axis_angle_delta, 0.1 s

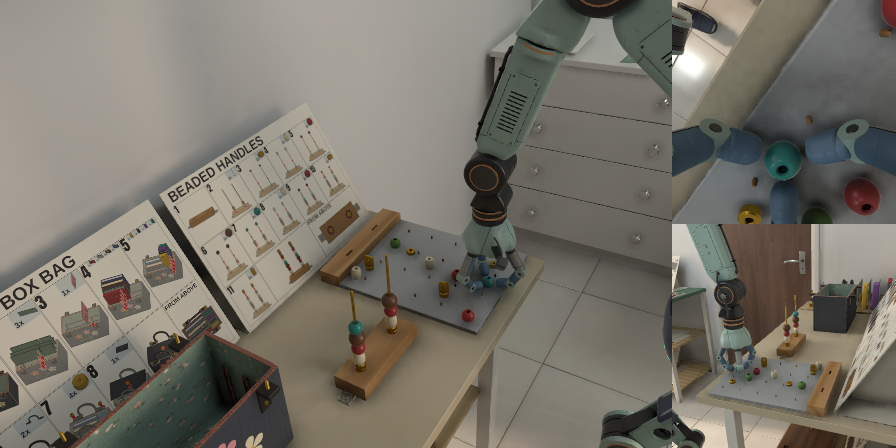R 371 -36 817, -1 0 -100, 99 -12 -1, 31, tips 0 -23 133, 20 11 133, -20 12 133. Base. Camera 232 906 1610, 35 -75 -56, -93 -36 -10

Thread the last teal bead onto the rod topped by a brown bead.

position: 0.0 0.0 0.0; gripper: 2.1; thumb: 0.0 0.5 0.0; index: -0.4 -0.2 0.0; middle: 0.3 -0.3 0.0
